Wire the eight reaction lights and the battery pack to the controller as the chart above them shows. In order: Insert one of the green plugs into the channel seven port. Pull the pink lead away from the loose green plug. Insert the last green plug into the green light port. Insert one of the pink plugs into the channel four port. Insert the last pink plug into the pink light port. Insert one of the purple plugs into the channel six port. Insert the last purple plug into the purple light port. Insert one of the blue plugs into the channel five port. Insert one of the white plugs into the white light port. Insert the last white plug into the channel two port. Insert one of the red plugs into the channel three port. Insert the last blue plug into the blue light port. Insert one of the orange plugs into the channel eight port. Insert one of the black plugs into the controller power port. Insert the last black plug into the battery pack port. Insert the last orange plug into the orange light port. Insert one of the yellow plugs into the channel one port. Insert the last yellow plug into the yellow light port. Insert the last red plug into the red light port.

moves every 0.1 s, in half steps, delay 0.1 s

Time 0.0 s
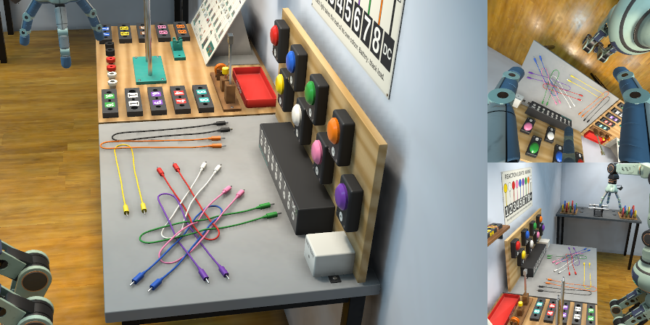C531 R417633569500600500473500596142t500418647i571541647m429541647e346575618

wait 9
R500502504500502500500t500501500i499500500m501500500
R495506530500508500500t500512500i490494500m510494500
R492512561500516500500
R488516578500522500500t500511499i491495499m509495499
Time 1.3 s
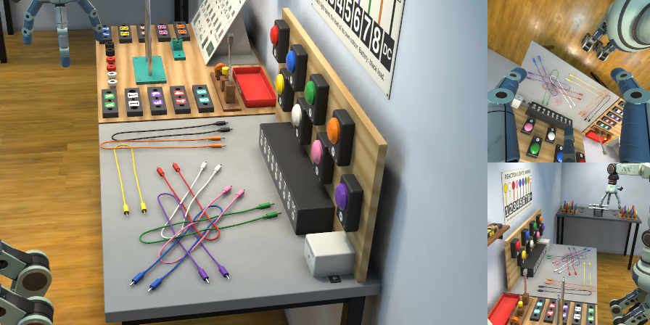C531 R416635576500600500479500598128t500428647i563536647m437536647e342574620

R492510550500516500500t500507499i491495499m509495499
R498502516t500506500i490495500m510495500
Rt500505500i490494500m510494500
Rt500505500i489494500m511494500
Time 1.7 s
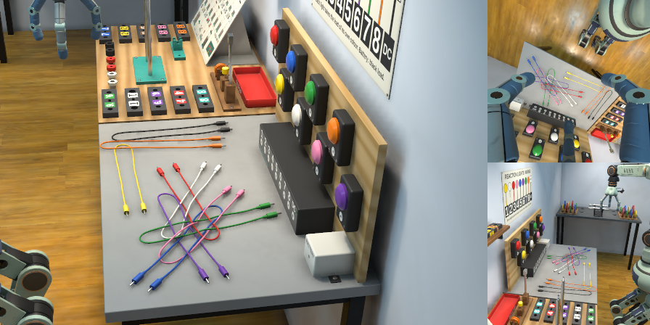C531 R415636582500600500486500599106t500436647i552530647m448530647e338574621

Rt500507500i490494500m510494500
Rt500508500i490494500m510494500
Rt500509500i490494496m510494496
Rt500509500i490494492m510494492
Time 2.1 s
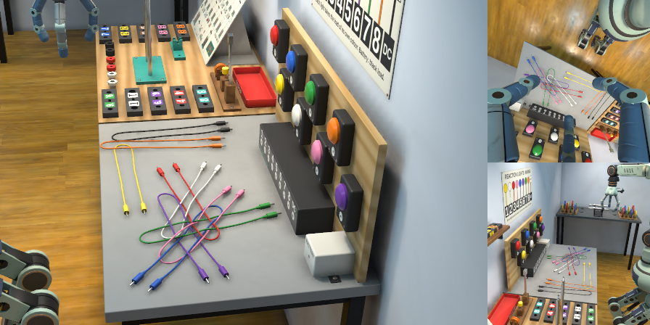C531 R415636582500600500486500599081t500445647i540523646m460523646e338574621

Rt500509500i488493487m512493487
Rt500510498i489494490m511494490 B504498498
Rt500512493i490494494m510494494 B516494495
R504502500t500512490i492495498m508495498 B531489490
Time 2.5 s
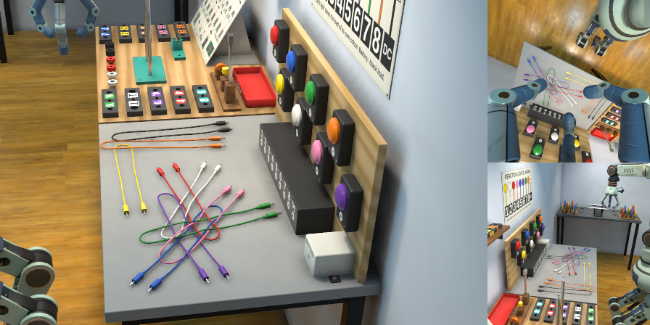C531 R416635582500600500487500599051t500458644i526515634m474515634e341574621

Rt500512488 B543484486
Rt500510492 B551480483
Rt500508496 B552480483
Rt500506499 B547482484
